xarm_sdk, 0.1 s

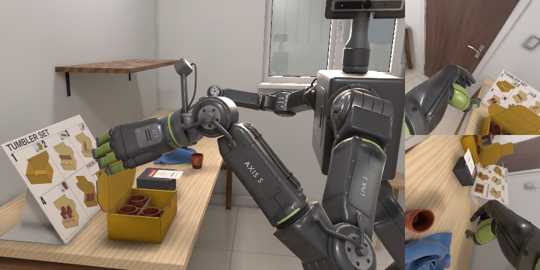R 595 -417 147, 60 -15 -78, 23 97 -1, 12, tips 15 27 124, 15 66 125, 6 43 74, -10 40 66, -21 39 60. L 514 382 314, 61 -63 -48, -71 -70 1, 40, tips 15 -19 124, 21 -74 126, 4 -74 125, -12 -75 122, -27 -77 109. Base. Camera 225 1020 507, 18 -95 -24, -98 -19 1
right.set_servo_cartesian([594.7, -417.2, 146.8, -179.4, 38.5, 167.1])
right.set_gripper_position(110)
right.move_thumb(15.1, 27.3, 124.0)
right.move_index(15.0, 66.1, 125.5)
right.move_middle(6.2, 43.3, 74.0)
right.move_ring(-10.0, 40.0, 66.0)
right.move_little(-21.5, 39.4, 59.5)
left.set_servo_cartesian([513.9, 381.6, 314.4, 178.8, -61.5, -44.4])
left.set_gripper_position(356)
left.move_thumb(15.2, -19.0, 124.4)
left.move_index(21.0, -74.0, 125.6)
left.move_middle(4.1, -74.4, 125.5)
left.move_ring(-12.4, -75.3, 121.7)
left.move_little(-27.4, -77.1, 109.1)
base.move(0.0, 0.0, 0.0)

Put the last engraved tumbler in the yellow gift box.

right.set_servo_cartesian([595.1, -417.3, 146.4, -179.5, 38.4, 167.0])
right.set_gripper_position(113)
right.move_thumb(15.2, 27.1, 124.0)
right.move_index(14.7, 66.5, 125.5)
right.move_middle(6.1, 43.2, 73.9)
right.move_ring(-10.1, 40.2, 65.6)
right.move_little(-21.3, 39.4, 59.6)
left.set_servo_cartesian([514.3, 381.6, 314.3, 179.0, -61.4, -44.5])
left.set_gripper_position(358)
left.move_thumb(14.7, -18.9, 125.0)
left.move_index(20.9, -74.7, 125.9)
left.move_middle(4.1, -74.8, 125.6)
left.move_ring(-12.5, -75.5, 121.6)
left.move_little(-27.3, -77.3, 109.2)
base.move(-4.6, 39.0, -4.2)
